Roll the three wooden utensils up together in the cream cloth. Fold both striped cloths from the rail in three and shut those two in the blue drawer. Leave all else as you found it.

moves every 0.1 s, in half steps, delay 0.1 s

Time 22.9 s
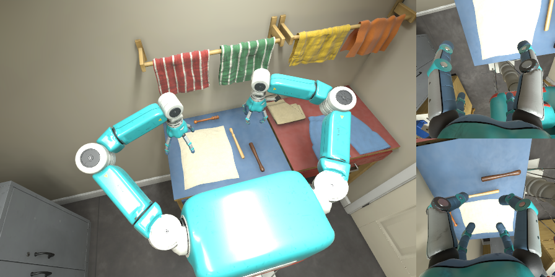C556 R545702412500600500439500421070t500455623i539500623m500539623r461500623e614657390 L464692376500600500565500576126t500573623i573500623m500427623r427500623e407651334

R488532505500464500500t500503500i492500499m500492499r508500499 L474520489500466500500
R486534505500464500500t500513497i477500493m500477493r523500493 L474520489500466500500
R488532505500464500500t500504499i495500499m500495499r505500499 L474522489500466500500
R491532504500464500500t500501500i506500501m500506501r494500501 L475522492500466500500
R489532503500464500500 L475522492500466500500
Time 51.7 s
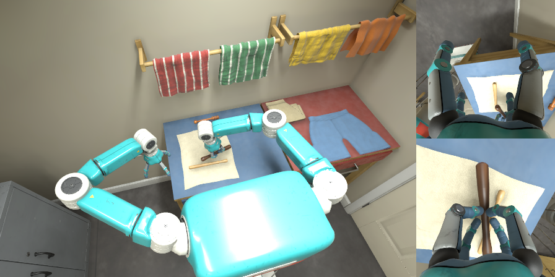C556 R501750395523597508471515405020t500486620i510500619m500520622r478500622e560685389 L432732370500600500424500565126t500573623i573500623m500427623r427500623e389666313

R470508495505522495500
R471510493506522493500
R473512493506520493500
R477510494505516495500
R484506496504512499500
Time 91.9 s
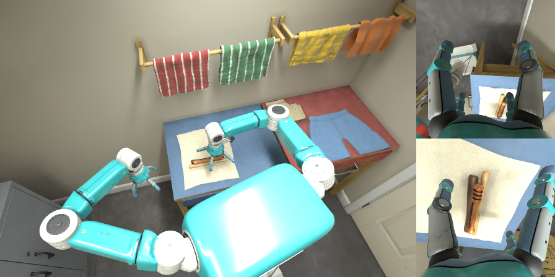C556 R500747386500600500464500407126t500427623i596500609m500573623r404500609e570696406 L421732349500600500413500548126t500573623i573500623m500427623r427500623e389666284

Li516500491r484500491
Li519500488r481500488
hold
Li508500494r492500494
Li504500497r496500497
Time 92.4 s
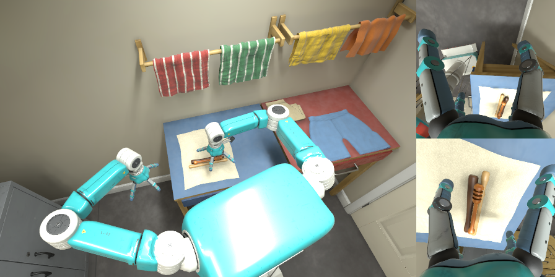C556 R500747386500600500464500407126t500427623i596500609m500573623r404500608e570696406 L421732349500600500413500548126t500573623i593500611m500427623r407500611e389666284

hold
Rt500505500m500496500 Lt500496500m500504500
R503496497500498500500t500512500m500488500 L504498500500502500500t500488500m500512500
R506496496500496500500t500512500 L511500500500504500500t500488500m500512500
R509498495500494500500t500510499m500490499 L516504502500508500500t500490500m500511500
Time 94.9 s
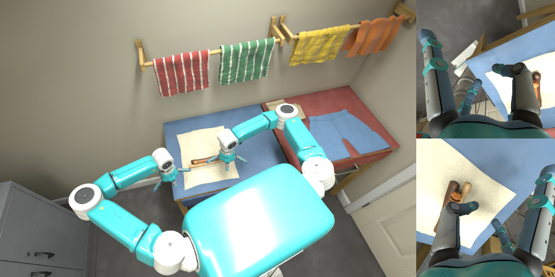C556 R514749377500600500498500400037t500475623i596500609m500525623r404500608e580697408 L449745355500600500447500585027t500523621i592500612m500482621r406500611e396675307

R513504490500490500500 L526512504500514500500i503500497
R513506490500490500500 L526512504500514500500t500501501
R513506490500492500500 L528514505500514500500
R511506489500492500500 L528514505500514500500
R511508489500490500500 L526514504500514500500
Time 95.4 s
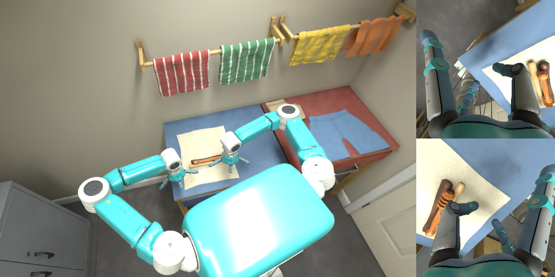C556 R517751375500600500506500400037t500475623i596500609m500525623r404500608e582698408 L456749357500600500459500591037t500525623i591500613m500475623r405500610e400677314

R512510492500490500500 L526516504500514500500
R512510492500490500500 L526516504502514501500
R513512490500490500500 L526514506502514501500
R511512489500490500500 L526514504500514500500
R510510491500492500500 L524514503501512498500
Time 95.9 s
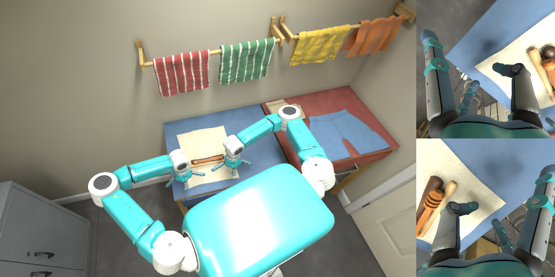C556 R520754373500600500516500401037t500475623i596500609m500525623r404500608e584700407 L463754358500600500471500596037t500525623i591500613m500475623r405500610e404681320

R510508491500492500500 L522514505501510498500
R507506492500494500500 L518510503500508500500
R505504493500496500500 L513506501500506500500
R503502497
hold
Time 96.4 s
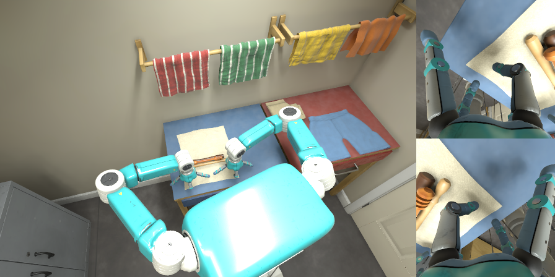C556 R522757371500600500521500402037t500475623i596500609m500525623r404500608e585701407 L468757359500600500479500598037t500525623i591500613m500475623r405500610e408684324

hold
R501502498 L500500500
R498506499 L502506501
R498512499 L501510503
R500514500 L499512502
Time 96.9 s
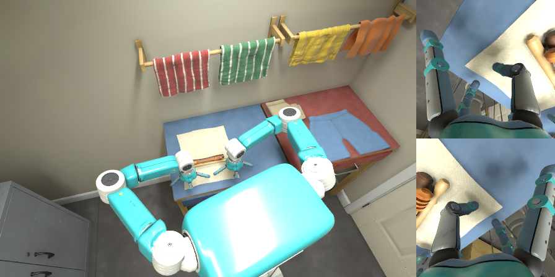C556 R522758371500600500521500402037t500475623i596500609m500525623r404500608e585702407 L468758360500600500479500598037t500525623i591500613m500475623r405500610e408685324

R502516501 L499512502
R500516500 L500512500
R501512498 L500510500
R501508498 L500508500
R500506500 L503506499
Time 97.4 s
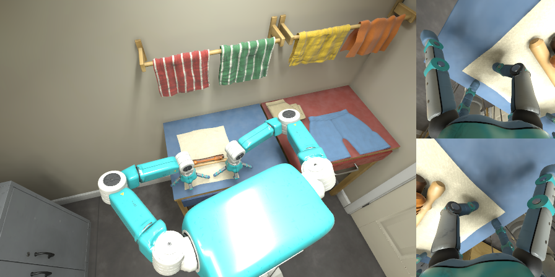C556 R522763371500600499521499402037t500475623i596500609m500525623r404500608e585704406 L467762360500600500479500598037t500525623i591500613m500475623r405500610e408687324

R500506500 L501504498
R501504498 L501502498
L501502498
R501500498 L501500498
hold
hold
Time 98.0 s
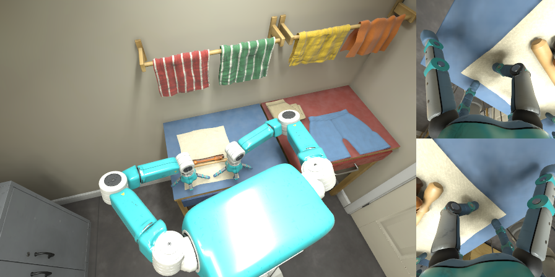C556 R522764372500600500521500402036t500475623i596500609m500525623r404500608e585705406 L468763360500600500479500598036t500525623i591500613m500475623r405500610e409688324

R501502498 L501502498
L501504498
R501504498
Lt500501500
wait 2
R501502498t500503500m500497500 Lt500497501i505500496m500503501r498500498
Rt500504500m500496500 L501502498m500504501
Rt500504500 Lt500496500
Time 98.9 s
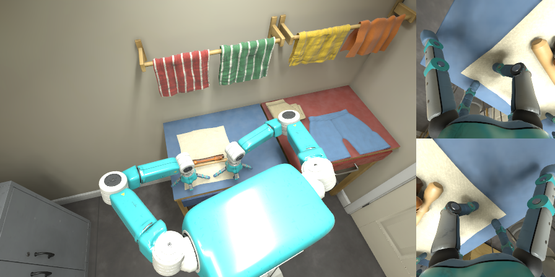C556 R522764371500600500521500402035t500475623i596500609m500524623r404500608e585706406 L468763360500600500479500598036t500525623i592500612m500475623r405500610e409688324

Rt500504500m500496500 Lt500495500m500505500
Rt500504500m500496500 Lt500495500m500505500
Rt500504501 Lt500495500m500505500
Rt500504501m500496501 Lt500495500m500505500
Rt500504501 Lt500495500m500505500
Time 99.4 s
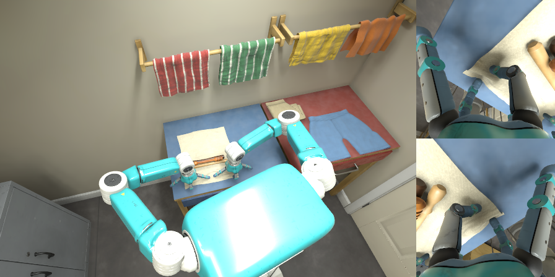C556 R522764372500600500521500402023t500482623i596500609m500519622r404500608e585706406 L468763360500600500479500598022t500518623i596500609m500482623r405500610e409688324

R503502499t500505500m500496500 Lt500496500m500504500
R503502499t500505500m500495500 Lt500496500m500504500
Rt500505500m500495500 Lt500496500m500504500
Rt500505500m500496500 Lt500496501m500504501
Rt500505500m500496500 Lt500496501m500504501
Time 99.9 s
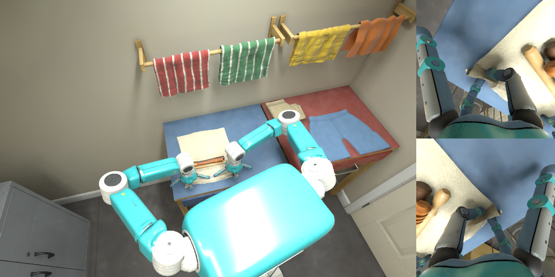C556 R522764372500600500521500402010t500489623i596500609m500513623r404500608e585706406 L468763360500600500479500598008t500511623i596500609m500489623r405500610e409688324

Rt500504500m500496500 Lt500496500m500504500
Rt500504500m500496500 Lt500495500m500505500
Rt500504500m500496500 Lt500495500m500505501
Rt500504500m500495500 Lt500497498m500505497r499500499
Rt500500499 Lt500488493i498500501m500516490r501500500
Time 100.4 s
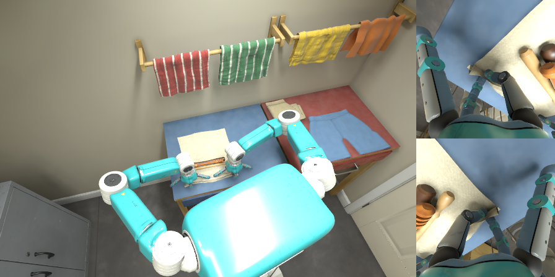C556 R522764372500600500521500402000t500495623i596500609m500508623r404500608e585705406 L468763360500600500479500598000t500506624i596500609m500493624r405500610e409688324

Rt500506497m500492496 Lt500481488i496500504m500525482r503500503
Rt500513492i498500502m500483489r503500502 Lt500479487i495500504m500527481r505500504
Rt500520488i495500504m500476483r505500505 Lt500480487i495500504r505500504
Rt500520487i494500505m500474481r505500504 Li495500504r505500504
Ri495500504r505500504 Li495500504r504500503
